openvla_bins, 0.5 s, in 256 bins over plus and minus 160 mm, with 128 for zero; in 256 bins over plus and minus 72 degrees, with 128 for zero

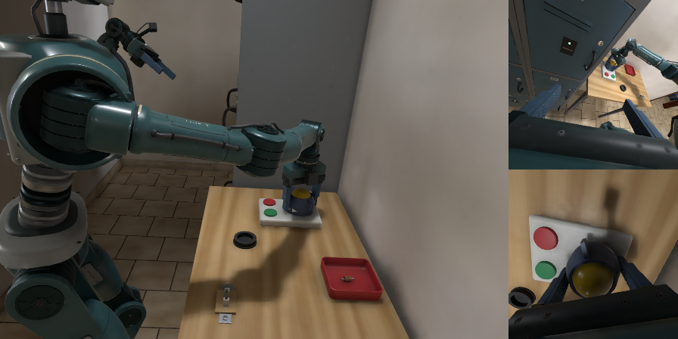R 129 96 1016, -7 92 39, 90 -11 42, 81. L -287 -314 1164, 74 67 -2, -11 10 -99, 110. Base. Camera 1386, 7 -92 -40

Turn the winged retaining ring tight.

127 129 128 121 217 166 165 128 128 128 128 128 128 255 128 128 128
